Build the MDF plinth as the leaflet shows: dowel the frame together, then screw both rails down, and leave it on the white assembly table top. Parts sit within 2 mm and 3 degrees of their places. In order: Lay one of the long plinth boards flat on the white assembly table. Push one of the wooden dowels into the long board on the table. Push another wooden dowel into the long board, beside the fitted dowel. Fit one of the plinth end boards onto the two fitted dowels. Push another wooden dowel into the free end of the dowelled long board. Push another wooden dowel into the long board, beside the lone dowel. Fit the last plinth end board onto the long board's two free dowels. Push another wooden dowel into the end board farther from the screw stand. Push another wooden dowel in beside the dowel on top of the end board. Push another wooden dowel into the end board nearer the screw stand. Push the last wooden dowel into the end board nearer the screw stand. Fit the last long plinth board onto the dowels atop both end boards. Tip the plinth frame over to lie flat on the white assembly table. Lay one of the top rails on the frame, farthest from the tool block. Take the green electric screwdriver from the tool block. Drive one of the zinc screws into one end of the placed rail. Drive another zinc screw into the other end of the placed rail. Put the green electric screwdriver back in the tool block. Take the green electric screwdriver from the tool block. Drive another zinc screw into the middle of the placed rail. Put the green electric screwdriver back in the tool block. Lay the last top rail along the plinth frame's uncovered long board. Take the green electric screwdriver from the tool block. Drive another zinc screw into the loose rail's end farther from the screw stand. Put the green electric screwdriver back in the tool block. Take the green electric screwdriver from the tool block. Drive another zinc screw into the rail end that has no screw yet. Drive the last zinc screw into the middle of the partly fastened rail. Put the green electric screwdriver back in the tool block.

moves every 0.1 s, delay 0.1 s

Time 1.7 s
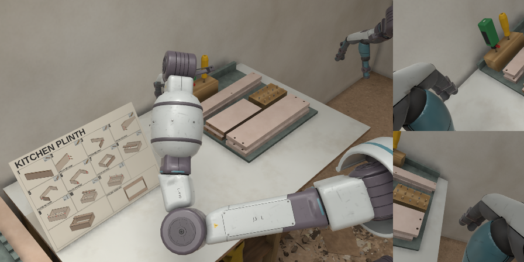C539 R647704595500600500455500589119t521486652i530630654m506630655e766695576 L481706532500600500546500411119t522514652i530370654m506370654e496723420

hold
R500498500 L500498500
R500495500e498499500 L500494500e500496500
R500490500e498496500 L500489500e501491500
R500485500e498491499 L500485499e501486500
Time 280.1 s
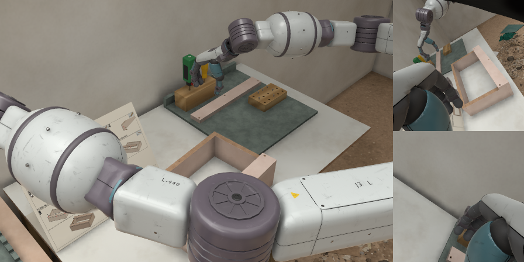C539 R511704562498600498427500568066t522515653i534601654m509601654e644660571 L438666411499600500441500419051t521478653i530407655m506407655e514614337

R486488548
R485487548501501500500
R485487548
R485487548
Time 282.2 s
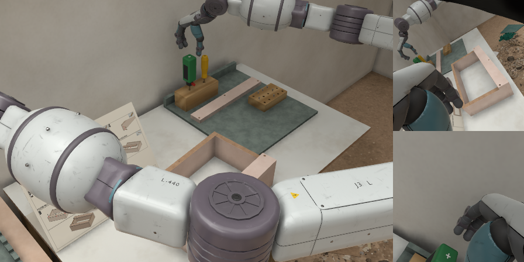C539 R495699618499600500430500572066t522515653i534601654m509601654e625649565 L438666411499600500441500419051t521478653i530407655m506407655e514614337

R496522500500497500500t500503500i500498500m500499500
R496530499t500509499i500496500m500496499
R498531501t500501500i500498500m500498500
R499532500t500504500i500497500m500497500
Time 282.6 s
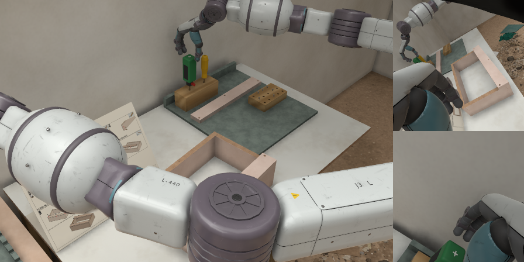C539 R494707618499600500428500570060t522519653i534599654m509599654e623652564 L438666411499600500441500419051t521478653i530407655m506407655e514614337

R500532500t500498501i500500501m500499501e497510495
R500532499
R501530500i500501500
R500526500t500499500
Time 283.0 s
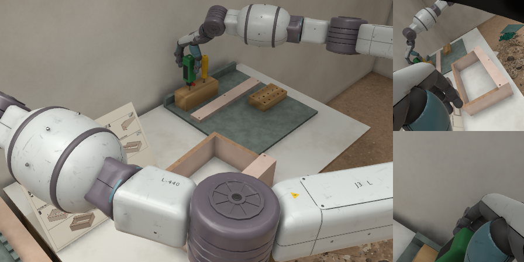C539 R494720618499600500428500570057t522520653i534597655m509597655e622657561 L438666411499600500441500419051t521478653i530407655m506407655e514614337

R500518500
R500508500
hold
hold
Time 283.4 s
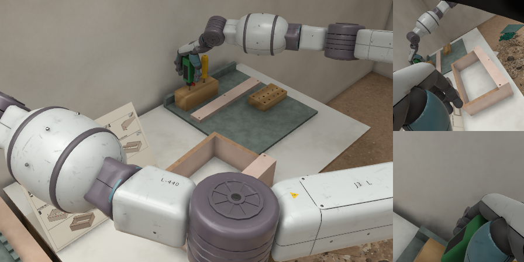C539 R494729618499600500428500570058t521519653i534597655m509597655e621661559 L438666411499600500441500419051t521478653i530407655m506407655e514614337

hold
hold
hold
hold
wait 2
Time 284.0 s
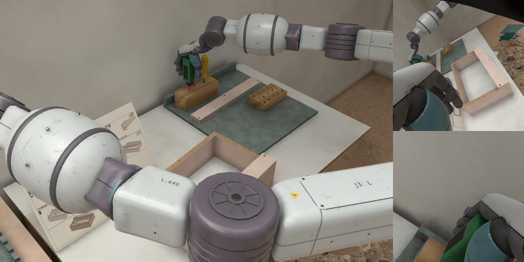C539 R494729618499600500428499570058t521519653i534597655m509597655e621661559 L438666411499600500441500419051t521478653i530407655m506407655e514614337

Rt500504500i500497500m500496500
Rt500505500i500495500m500495500
Rt500505500i500495500m500494500
Rt500505500i500495500m500494500
Rt500504500i500495500m500494500
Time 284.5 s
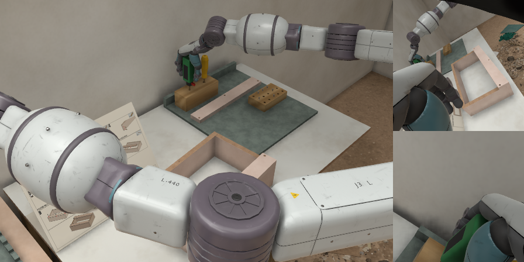C539 R494729618499600500428500570049t522523654i534593655m509592655e621661559 L438666411499600500441500419051t521478653i530407655m506407655e514614337

Rt500504500i500495500m500494500
Rt500504500i500495500m500494500
Rt500505500i500495500m500500499
Rt500501499i500499500m500498499
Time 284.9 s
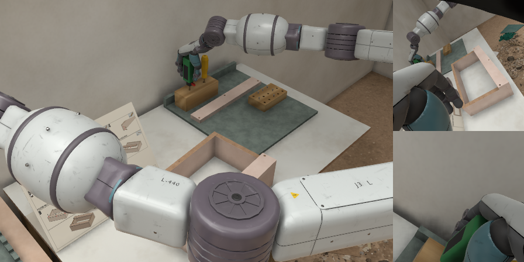C539 R494729618499600500428499570040t522527654i534587655m509586655e621661559 L438666411499600500441500419051t521478653i530407655m506407655e514614337

Rt501516496i499493498m499492497
Rt503531491i498486496m499483495
Rt504542485i497479494m499478492
Ri498480494
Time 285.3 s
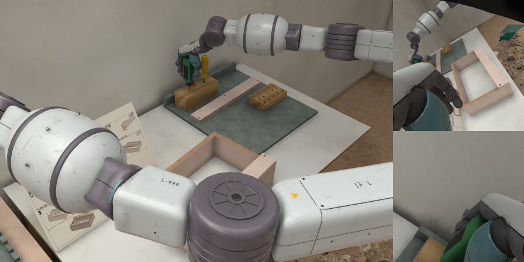C539 R494729618499600500428499570036t522529653i533586654m509585654e621661559 L438666411499600500441500419051t521478653i530407655m506407655e514614337

Rt504542485i498479494
hold
hold
hold
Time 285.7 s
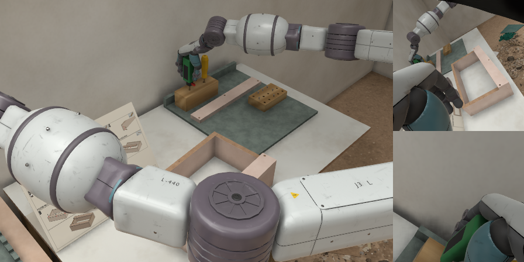C539 R494729618499600500428499570036t522530653i534586654m510585654e621661559 L438666411499600500441500419051t521478653i530407655m506407655e514614337

hold
hold
R500499500
hold
hold
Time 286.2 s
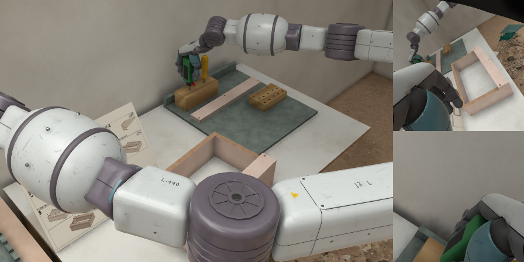C539 R494729618499600500428500570036t522530653i534586654m510585654e621661559 L438666411499600500441500419051t521478653i530407655m506407655e514614337

R500491500
R500482500
R500472500
R500466499
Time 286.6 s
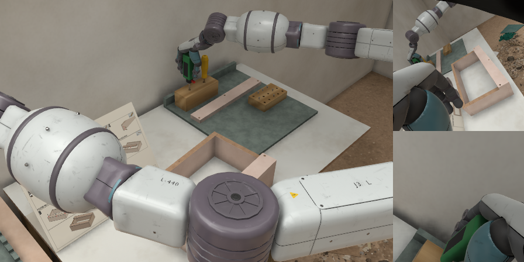C539 R494724618499600500429500570036t522530653i534586654m510585655e621660560 L438666412499600500441500419051t521478653i530407655m506407655e514614337

R500462499e503483508
R503462499e506483510
R517468498500498500500e523490517
R533477494499496500500e541497524
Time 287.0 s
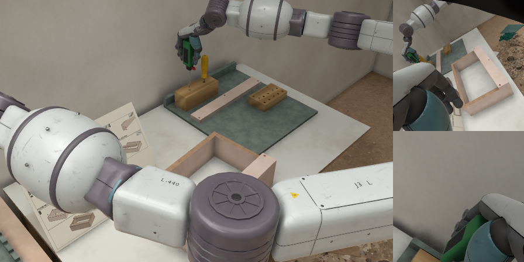C539 R495708617499600500428499570036t522530653i534586654m510585655e624653564 L438666411499600500441500419051t521478653i530407655m506407655e514614337

R545486494499494500500e553501526
R551492493498493500500e557503524
R553496493498493500500e558502521
R552497493499493499500e557500517
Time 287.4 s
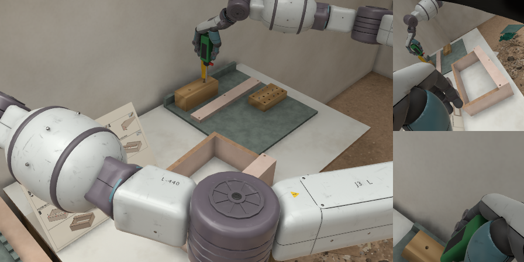C539 R515703614499600500422499563036t522530653i534586654m510585655e645653574 L439666412500600500441500419051t521478653i530407655m506407655e514614337

R551496494499492499500e556497514
R552497496499491499500e556494511
R553499500499489499500e556492509
R553500504500487500500e555490506
